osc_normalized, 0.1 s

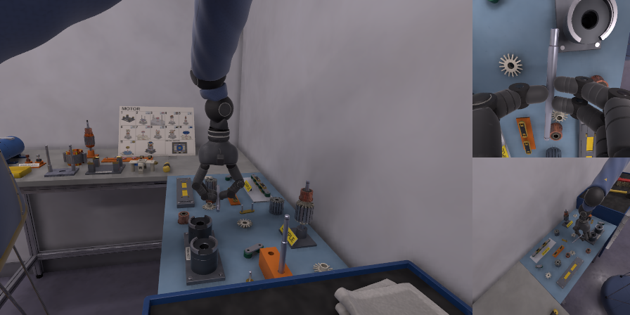R 658 -66 88, 0 0 -100, -92 40 0, 5, tips 0 -15 158, 15 12 159, -15 12 160. Base. Camera 373 -699 417, 46 84 -28, 88 -46 4

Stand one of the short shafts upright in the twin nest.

[-0.014, -0.014, 0.094, 0.002, -0.002, -0.113, 1.00, 0.000, 0.000, 0.000, 0.000, 0.000, 0.000, 0.000, 0.000, 0.000, 0.000, 0.000, 0.000]
